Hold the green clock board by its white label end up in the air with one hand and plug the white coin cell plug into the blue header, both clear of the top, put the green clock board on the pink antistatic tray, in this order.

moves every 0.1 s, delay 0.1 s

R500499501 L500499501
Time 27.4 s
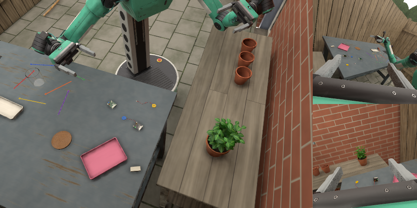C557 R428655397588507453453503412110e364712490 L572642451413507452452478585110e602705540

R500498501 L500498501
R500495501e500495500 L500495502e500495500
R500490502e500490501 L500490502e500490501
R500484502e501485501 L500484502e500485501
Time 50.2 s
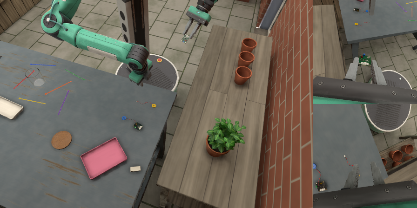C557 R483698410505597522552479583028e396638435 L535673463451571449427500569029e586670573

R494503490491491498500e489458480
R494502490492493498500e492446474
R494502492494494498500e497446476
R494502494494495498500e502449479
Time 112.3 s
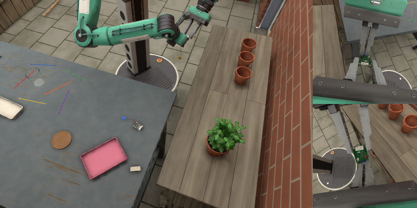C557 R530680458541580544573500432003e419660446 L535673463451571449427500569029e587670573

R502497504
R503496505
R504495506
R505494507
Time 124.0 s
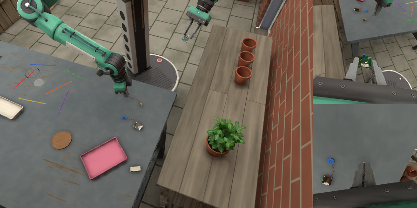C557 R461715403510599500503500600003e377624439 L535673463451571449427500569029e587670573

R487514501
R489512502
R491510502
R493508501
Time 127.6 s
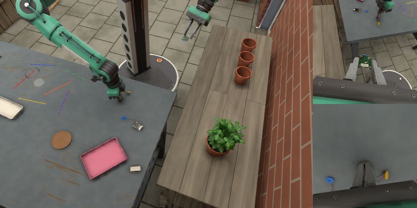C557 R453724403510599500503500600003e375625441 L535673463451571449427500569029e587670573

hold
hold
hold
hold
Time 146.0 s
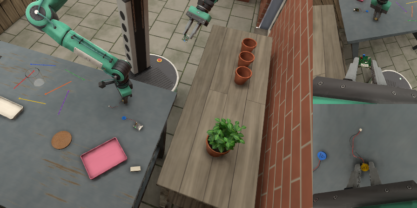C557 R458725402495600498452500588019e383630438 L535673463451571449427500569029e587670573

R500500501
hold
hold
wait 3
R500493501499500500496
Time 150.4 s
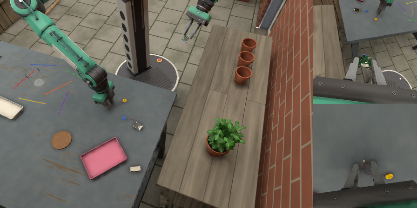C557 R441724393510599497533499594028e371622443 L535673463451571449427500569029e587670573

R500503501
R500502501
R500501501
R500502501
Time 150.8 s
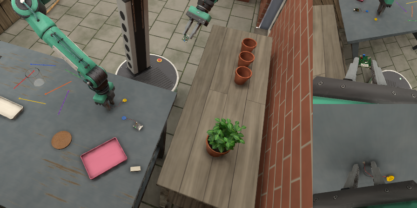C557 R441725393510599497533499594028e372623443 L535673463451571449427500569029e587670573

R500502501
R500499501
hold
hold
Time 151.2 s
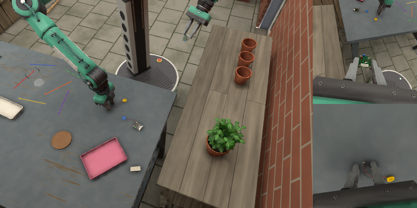C557 R441726393510599497533499594028e372623443 L535673463451571449427500569029e587670573

hold
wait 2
R500499501500500500485
hold
hold
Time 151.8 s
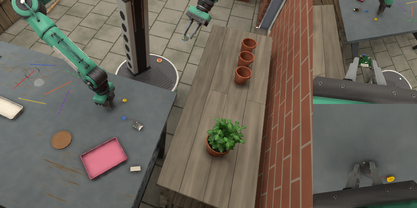C557 R441726393510599497533499594014e372623443 L535673463451571449427500569029e587670573

R501499502499500500500
hold
R499499501
R498499499
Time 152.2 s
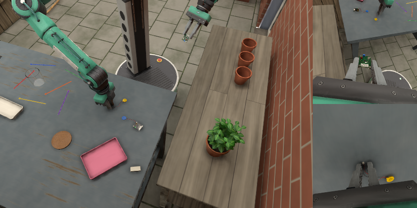C557 R442726393510599496533500594013e372623443 L535673463451571449427500569029e587670573

R498499497
R499499497
R499499497
R498499498
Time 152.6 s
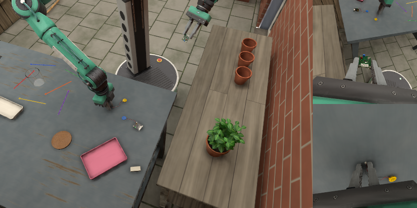C557 R441726392510599496533500594013e372623443 L535673463451571449427500569029e587670573

R498498498
hold
R500499501
hold
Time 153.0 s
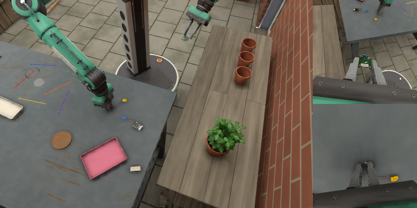C557 R440726391510599496533500594013e372623443 L535673463451571449427500569029e587670573

hold
hold
R501499501
R502499502
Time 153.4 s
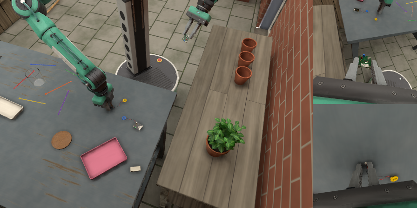C557 R440726391510599496533500594013e372623443 L535673463451571449427500569029e587670573

R503499503
R504499504
R504499503
R502499502
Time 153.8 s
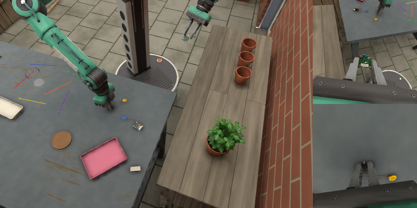C557 R442726392510599496533500594013e372623443 L535673463451571449427500569029e587670573

hold
R500499501500500500495
R500499501
hold
hold
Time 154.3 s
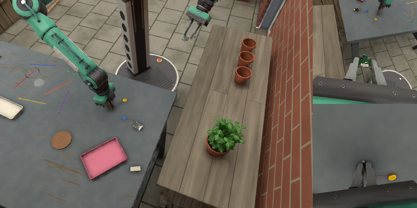C557 R442726392510599497533500594007e373623443 L535673463451571449427500569029e587670573

hold
hold
hold
hold
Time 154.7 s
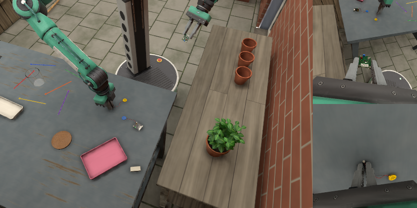C557 R442726392510599497533500594007e373623443 L535673463451571449427500569029e587670573

hold
R499499502500500500497
hold
hold
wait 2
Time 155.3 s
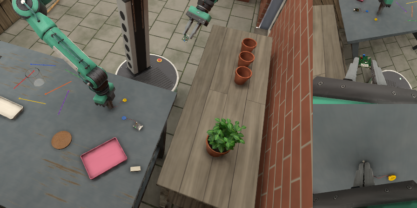C557 R442726392510599497533500594001e372623443 L535673463451571449427500569029e587670573

hold
hold
hold
hold
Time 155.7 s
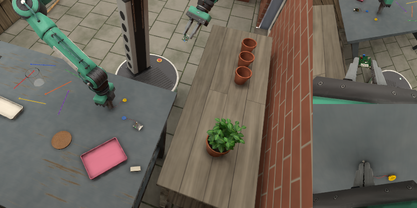C557 R442726392510599497533500594001e372623443 L535673463451571449427500569029e587670573

hold
R500496501
R501491501
R502486502
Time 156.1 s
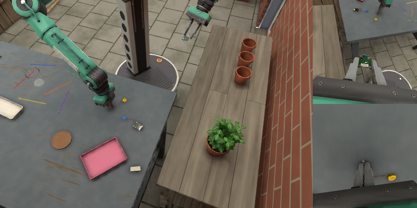C557 R442725392510599497533500594001e372623443 L535673463451571449427500569029e587670573

R503483502
R504481503
R506480504
R509480506
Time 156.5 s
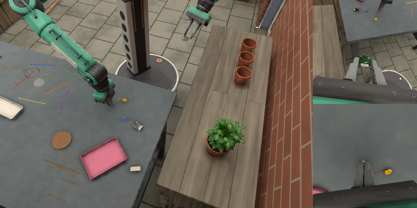C557 R443719393510599497533500594001e371620442 L535673463451571449427500569029e587670573

R510481506
R510481506
R510481507
R510481507
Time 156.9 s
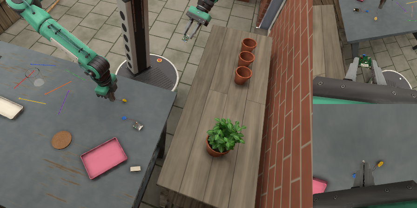C557 R446711395510599496533500594001e370617442 L535673463451571449427500569029e587670573

R510482506
R509483505
R508484505
R507485505
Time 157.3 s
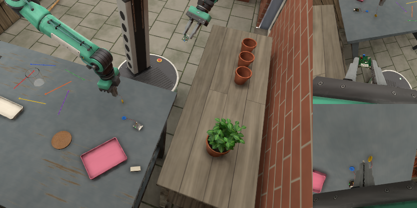C557 R450704397510599496533500594001e369615441 L535673463451571449427500569029e587670573

R506486505
R506486505
R507486505
R506488504
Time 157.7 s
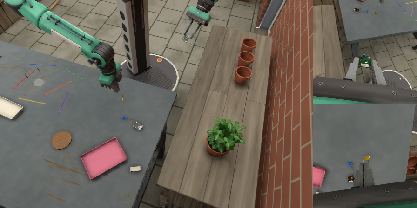C557 R453698398510599496533500594001e369613441 L535673463451571449427500569029e587670573

R504491503
R502495502
hold
hold
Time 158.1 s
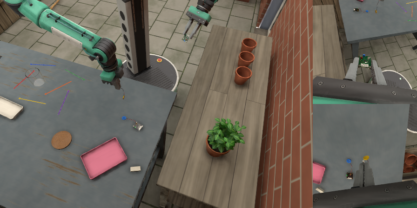C557 R455694399510599496533500594001e369612440 L535673463451571449427500569029e587670573

hold
R500499502
hold
hold
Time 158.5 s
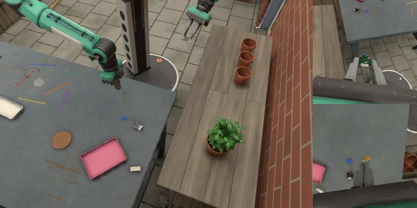C557 R455694399510599497533500594001e369613440 L535673463451571449427500569029e587670573

hold
hold
hold
hold
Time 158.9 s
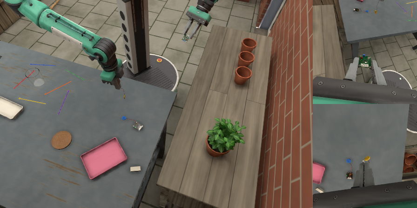C557 R455694399510599497533500594001e369612440 L535673463451571449427500569029e587670573

hold
Le510494499
L500499501e524484498
Le533476496
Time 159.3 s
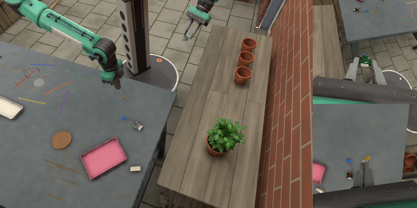C557 R455694399510599497533500594001e369612440 L535673463451571449427500569029e588670573

Le535473495
Le533472494
R500499501 Le531471493
Le529470492
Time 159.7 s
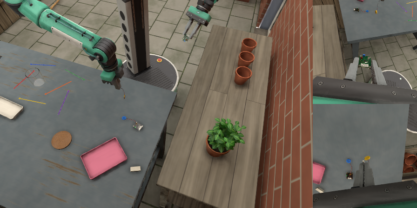C557 R455694399510599497533500594001e369612440 L534673463451571449427500569029e602659571

L501499501e526470492
R502498500501502499500 L497499496500499502500e515480490
R504497499502506498500 L492498489501496505500e501495487
R508496498504510497500 L485498480502493509500
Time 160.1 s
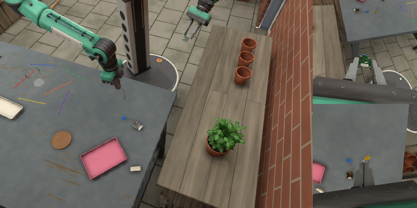C557 R455694399510599497534499594001e369612440 L534673462451570448427499568029e611648568

R510495497506514495500 L480497472502491511500
R512494496507516494500 L477498467503489513500
R512493496507517494500 L477498466503489514500
R513493496506517494500 L477497466503489514500
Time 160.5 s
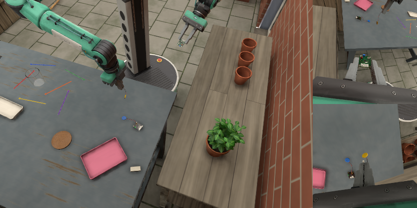C557 R459693398516599502550490586001e371615440 L527672451447565445420485559029e604653559

R513493496506516495500 L478497467503488513500
R513494496506516495500 L477497467503488513500
R513493495507516494500 L478496466503488513500
R513494496507517494500 L478497466503489513500e472507477
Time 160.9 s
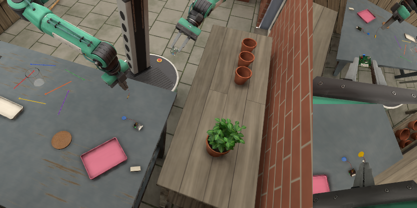C557 R464690395524597507568478570001e373617439 L518671436444557439417466544029e592660549

R512493495506517494500 L478497466503489514500e473505477
R513493495506516494500 L478497467503489514500e469506479
R513493496507516494500 L478497467503488513500e464508481
R513493495507517494500 L478496467503488513500
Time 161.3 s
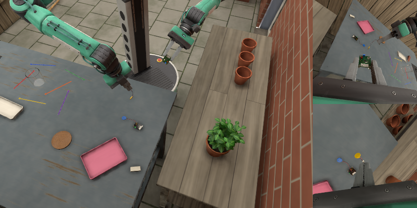C557 R470688393534594509580466549001e375619439 L508671421444549433420447529029e579663540

R512493495506517495500 L479497467503488513500
R512493495506516495500 L482498471502490512500
R513493495506516494500 L485498476502492510500
R513493495507516494500 L491498486501494506500
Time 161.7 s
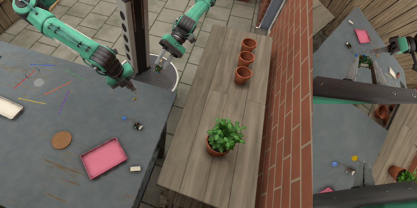C557 R475685390543590509587457525001e376622438 L499669407446542427428432514029e564665532

R513493495507516494500 L496498495
R513492495506517494500
R513492495506517495500e503503499
R513492494506516495500e503502498
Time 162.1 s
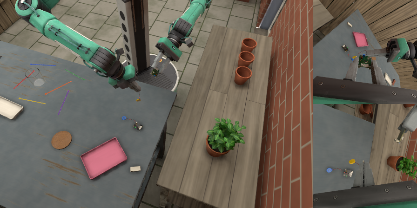C557 R480683388552585507586448499001e377624439 L497669403448540424431428510029e558665530

R513493494506516494500
R512493494507516494500
R512493495507517494500
R513492497506516495500
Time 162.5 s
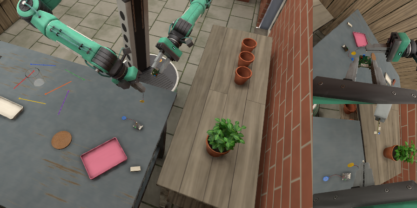C557 R486680385559581502579444474001e378625438 L497669403448540424431428510029e558666530

R514492503505514495500
R513492508503510496500
R510494513
R507494515
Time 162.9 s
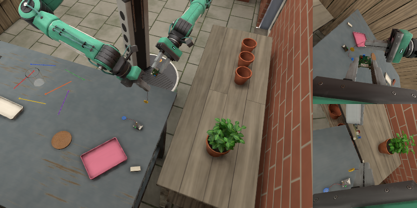C557 R491677385564577495568442455001e379626439 L497669403448540424431428510029e558666530

R505495513
R503497508
hold
R500499502501500500500
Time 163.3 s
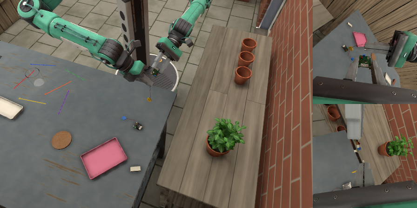C557 R493676389564577495567441455001e378626439 L497669403448540424431428510029e558666530

R500499502
hold
hold
hold
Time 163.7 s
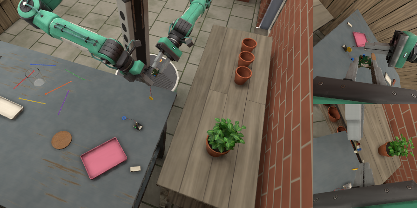C557 R493676390564577496567442454001e378626439 L497669403448540424431428510029e558666530

hold
hold
L501499502
hold
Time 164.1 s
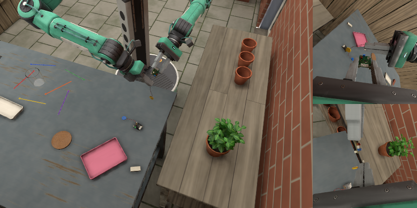C557 R493676390564577496567442454001e378626439 L497669403448540424431428510029e558666530

hold
hold
hold
hold
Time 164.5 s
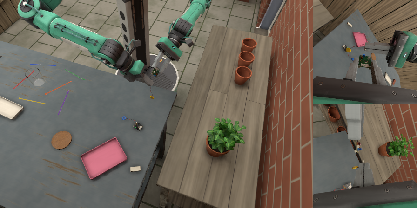C557 R493676390564577496567442454001e378626439 L497669403448540424431428510029e559666530

R501499503499501503500
R502499505499502505500
R503498507499504508500
R503497508499505510500
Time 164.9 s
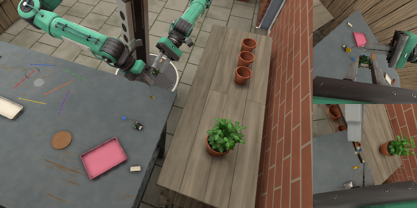C557 R494676390561579494569444453001e379626438 L497669403448540424431428510029e559666530

R503497508498505511500
R503497508498505510500
R503497508499504507500
R502498507500502504500
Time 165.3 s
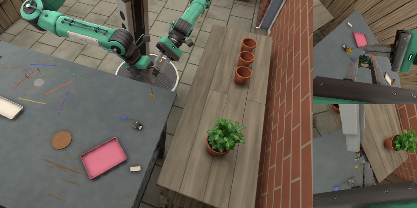C557 R495675393548587488572453450001e383626436 L497669403448540424431428510029e559666530

R502498505500501502500
R502498504
R501499503
hold
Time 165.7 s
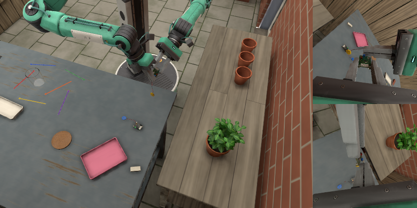C557 R495674395544589487573456448001e384627435 L497669403448540424431428510029e559666530

hold
hold
hold
hold
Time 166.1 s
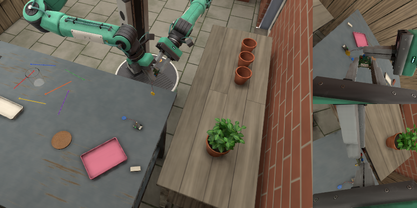C557 R495674395544589487573456448001e384627435 L497669403448540424431428510029e559666530

hold
hold
hold
hold
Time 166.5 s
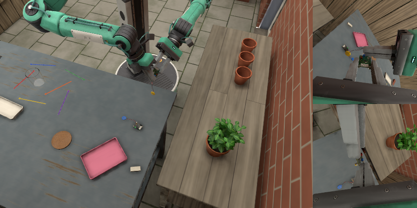C557 R495674395544589487573456448001e384627435 L497669403448540424431428510029e559666530

R500498502
R499498503
hold
R500499502
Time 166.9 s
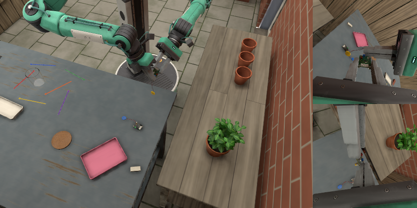C557 R495674395544589487573456448001e384627435 L497669403448540424431428510029e559666530

hold
hold
hold
hold
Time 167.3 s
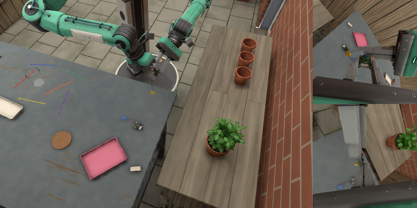C557 R495674395544589487573456448001e384627435 L497669403448540424431428510029e559666530

hold
hold
hold
R500499502
R501498503
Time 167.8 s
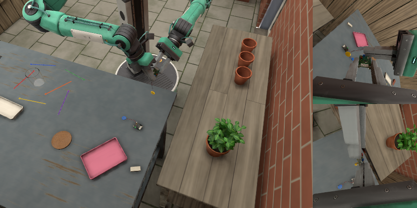C557 R495674395544589487573456448001e384627435 L497669403448540424431428510029e559666530

hold
R501498503
hold
hold
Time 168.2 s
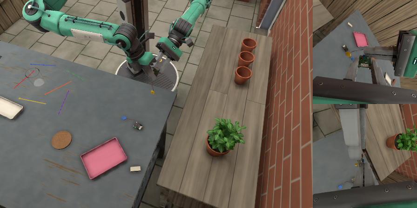C557 R495674396544589487573456448001e384627435 L497669403448540424431428510029e559666530

hold
hold
R501500502501497499500
R501500502503495497500
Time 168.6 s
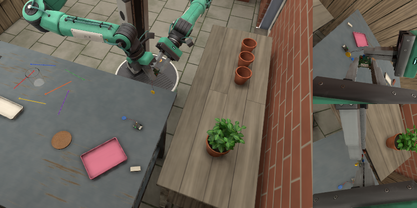C557 R495674396544589487573456448001e384627435 L497669403448540424431428510029e559666530

R501500501504494496500
R501499502505494496500
R501499502505494496500
R502499502504494496500
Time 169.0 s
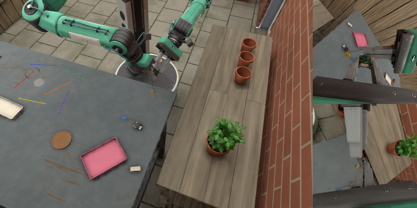C557 R496674396550587497575455452001e383626435 L497669403448540424431428510029e559666530

R502500503
R501499503501498499500
hold
hold
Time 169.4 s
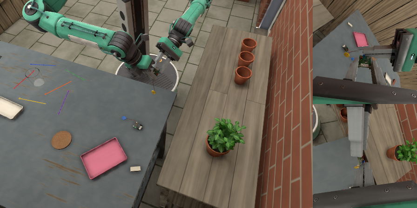C557 R496674396552585502576454454001e383627436 L497669403448540424431428510029e559666530

hold
hold
hold
hold
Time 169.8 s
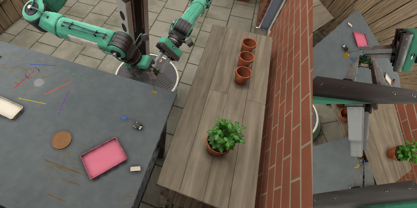C557 R496674396552585502576454454001e383627436 L497669403448540424431428510029e559666530

R501499503
R501498504
R502498505 L500499501
R502498506
